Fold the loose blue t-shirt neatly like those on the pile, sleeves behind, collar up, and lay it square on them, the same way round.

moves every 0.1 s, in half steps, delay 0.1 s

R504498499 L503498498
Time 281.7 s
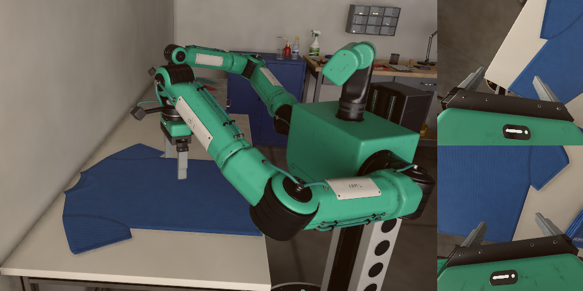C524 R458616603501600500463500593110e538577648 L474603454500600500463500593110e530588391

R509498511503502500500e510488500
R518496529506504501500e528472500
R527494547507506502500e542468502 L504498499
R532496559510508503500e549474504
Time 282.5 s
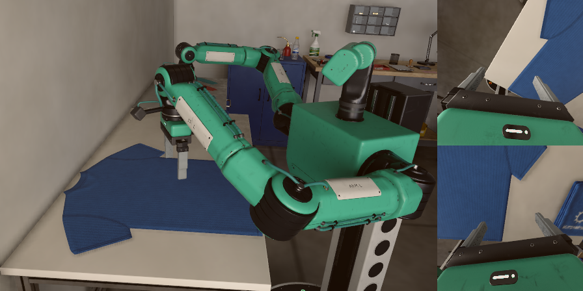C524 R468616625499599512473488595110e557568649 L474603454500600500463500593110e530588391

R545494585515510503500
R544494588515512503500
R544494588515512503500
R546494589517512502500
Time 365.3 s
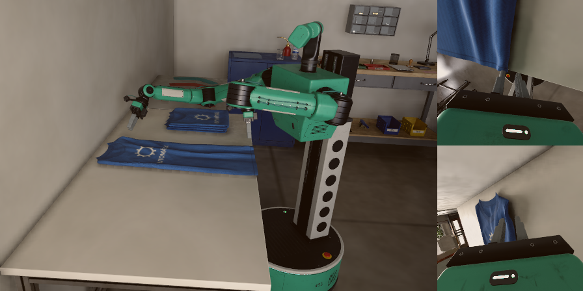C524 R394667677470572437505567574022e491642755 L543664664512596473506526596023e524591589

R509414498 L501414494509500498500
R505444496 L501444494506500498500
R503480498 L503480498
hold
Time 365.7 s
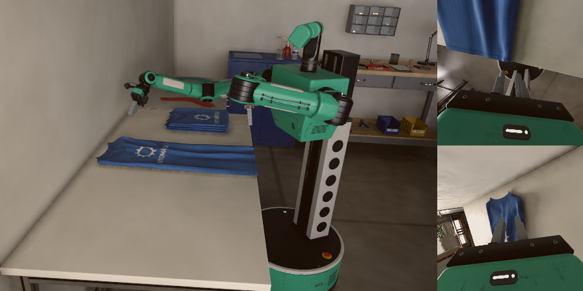C524 R395653677470572437505567574022e489638755 L543650664513597479507521598023e525586585

hold
B500500499
B499503492
B499508478
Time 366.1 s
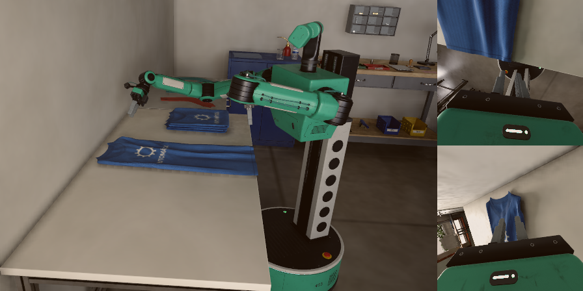C524 R395653678470572437505567574022e490638756 L543650664513597478507521598023e525586585

B498514462
B497518448
B497521439
B497524434
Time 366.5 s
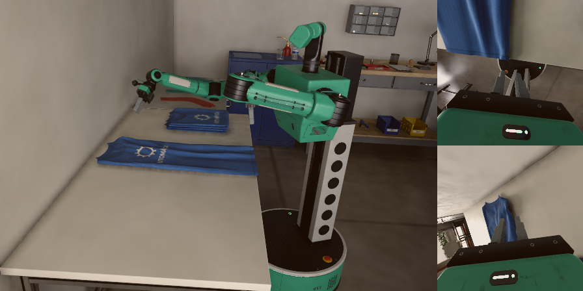C524 R401653700462572442515567573022e509638767 L547650668510597477520521596023e517586593

B497524432
B497523435
B497520442
B498517452
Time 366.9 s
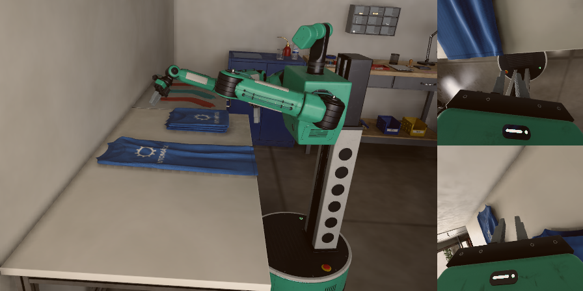C524 R417653733451572450529567568022e535638777 L553650672505597475538521590023e510586604

B499512467
B499506482
hold
hold
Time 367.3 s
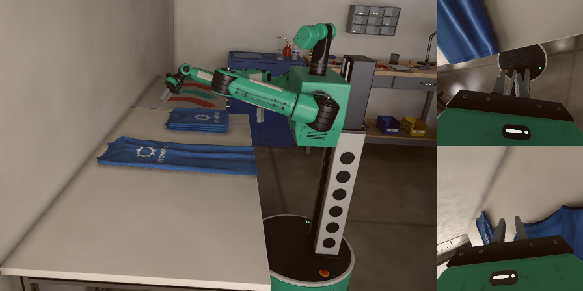C524 R426653746447572455535567566022e544638779 L556650674503597475546521586023e508586609

hold
hold
R503496495500498500503 L499498493
R508490484504490499500 L484494480503504500500
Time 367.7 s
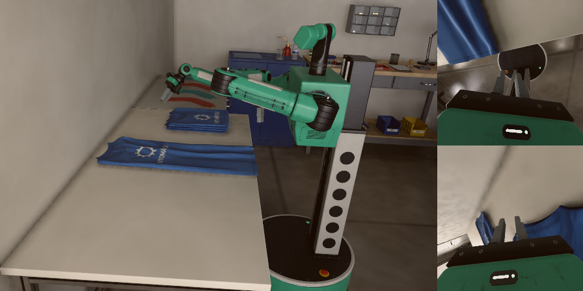C524 R426653746447572454535567566022e544638779 L556650674503597475546521586023e507586608

R512482473509482498500 L467490465503510500504
R514478463512478498500 L457486452503512500500
R516478462512476498503 L456486451504512499500
R518478462510474497500 L453486451504514499500
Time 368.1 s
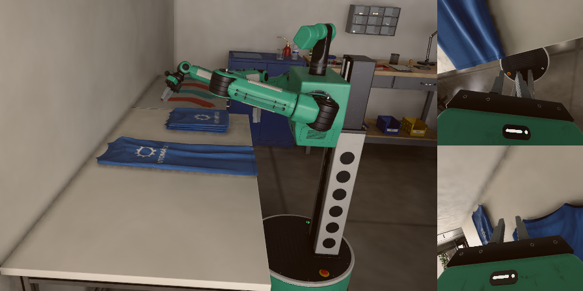C524 R428650740455575452526562574028e540635777 L548648666501597477552519583027e505586595

R519478459512474496500 L452486449503514500504
R520478458513472497500 L452486449503514500500
R522478457513472497505 L449486449503514500503
R521478455513470497500 L448486447503516500500
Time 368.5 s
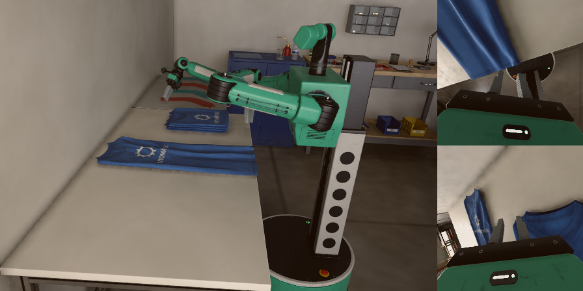C524 R432646731467581451511555583033e536631774 L537646655500598480561516578034e505586578

R522480454513470497503 L446486448506516501500
R524480453513470497500 L447488450506516501500
R524482453515468496500 L447488450504516499505
R523482451515468496500 L447488453504516499500
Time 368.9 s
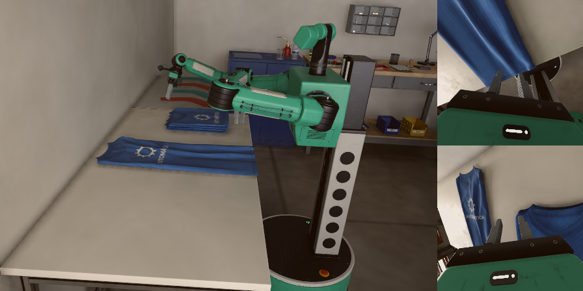C524 R436642721480586453492546588036e530627769 L525643644498599484570513570039e507588561

R524484450515468496505 L446490451504516502503
R526488449515466496500 L445490454504516502500
R527488450516466498503 L447490456504516499503
R526492449516466498500 L446492458506518501500
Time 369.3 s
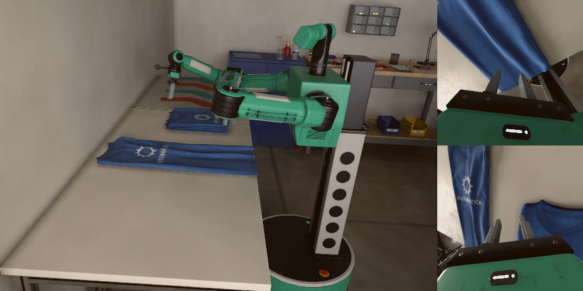C524 R441639711493591460470537588044e525623762 L513641634497599488578510562045e511591547

R526494449515466496500 L449494462506518501500e519506454
R524496450513468500500e479480471 L450496463504518499500
R526498449511466504504e487480480 L448496464502520499504
R526498449511466507500e489480483 L451496467502520499500
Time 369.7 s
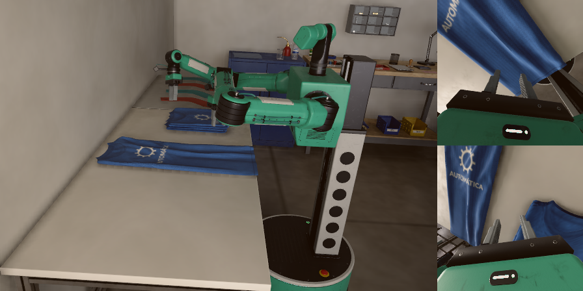C524 R446639700503595469449528581048e521619757 L501640626496600492586507550049e515592538

R524498447511464507500e488472482 L451496467502520499500
R523496448511466507500e484472477 L454498468502520499500
R526498449509466505504e483480472 L455498469502518499504
R526500449509466505500e486474476 L456496471502518499500
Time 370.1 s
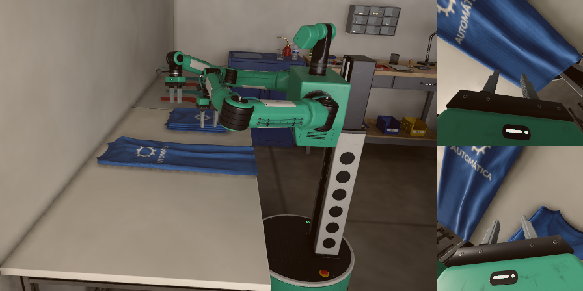C524 R451639688505597478428519566052e518614753 L490640619497600494593505536053e517594533

R526498449508466507500e486472476 L456496474503518500500
R525498452508468507500 L459496474503518500500
R524498450508468507504 L460496476502518499503
R523498451509470505500 L463498479502518499500
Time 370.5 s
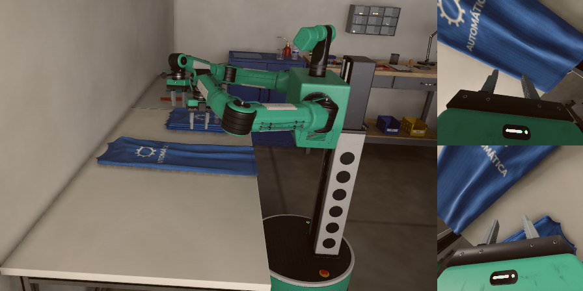C524 R456639677505599486412511547056e515610747 L480639613497600496597503523056e518596531

R524498453509470505500e488480469 L462498482502518499500
R525498454508470507500e488476472 L463498483502518499500
R523498456508472507503 L468498485502516499503
R522500457508474504500e489482468 L470498488502514499500e497504505
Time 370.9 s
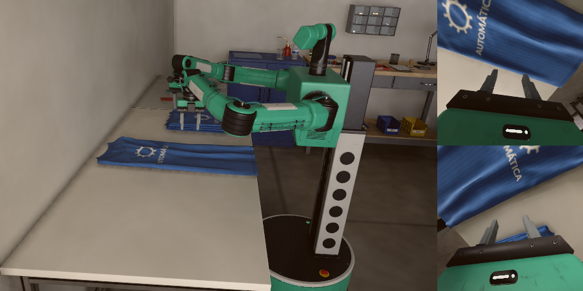C524 R460639667503600493404505526059e513606741 L471639609499600498600501509059e518597530

R520498458507474505500e491470469 L470496488502514499500
R521498463507476505500e492474471 L474498490502514499500
R519498467505480503500 L478498492502512499500
R512496480502488503500 L486496496501508502500
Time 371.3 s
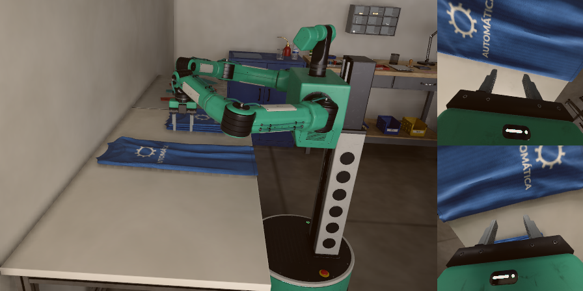C524 R464639657501600500400501507059e511601735 L465639606500600500600500499059e518597531

hold
hold
R501498502500500500500
R501498502
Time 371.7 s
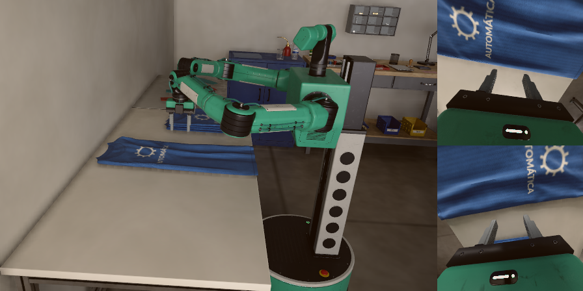C524 R465639656500600500400500504059e511601735 L463639606500600500600500496059e518597531

hold
R502498503 L502498503
R502500506
L501496504
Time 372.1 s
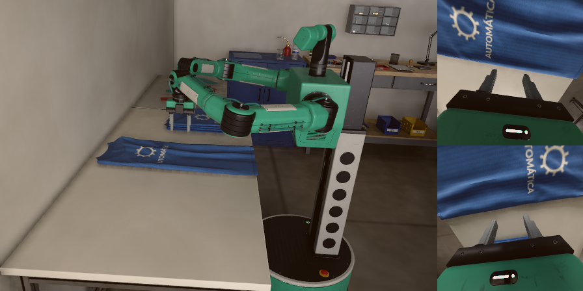C524 R465639656500600500400500504059e511601735 L463639606500600500600500496059e518597531

hold
hold
hold
R503524498 L503526498
R503556495 L501554494
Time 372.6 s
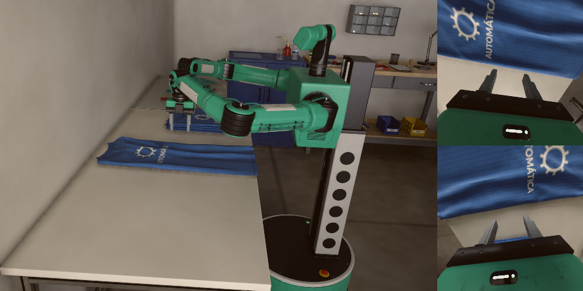C524 R465640656500600500400500504059e511602735 L463639606500600500600500496059e518598531

R502580493 L498576491e501532494
R501588492 L498584491
R503592490 L501588492500500500500
R505592491 L501588492
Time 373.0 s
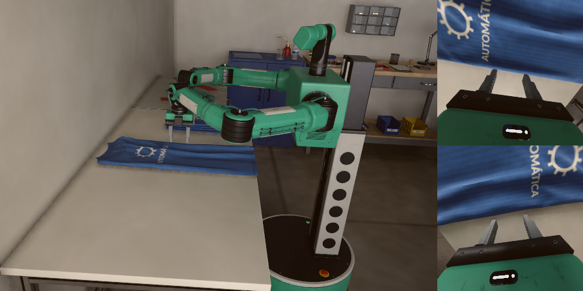C524 R465658654500600501400500504059e511612734 L462657604500600500600500496059e518606529

R504578492 L499576493
R503564495 L501560494
R503534498 L502532496
R503510500
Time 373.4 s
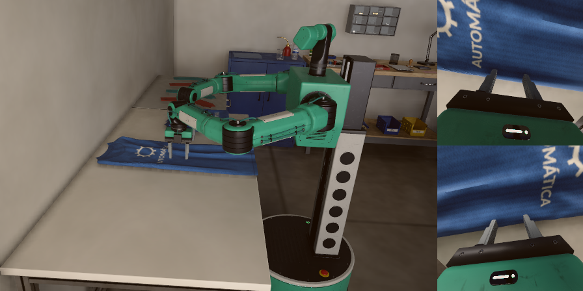C524 R466674653500600501400500504059e512620733 L462672603500600500600500496059e519613529

hold
hold
R501506502e499500496 L501506502
R501516502e500504497 L501516502
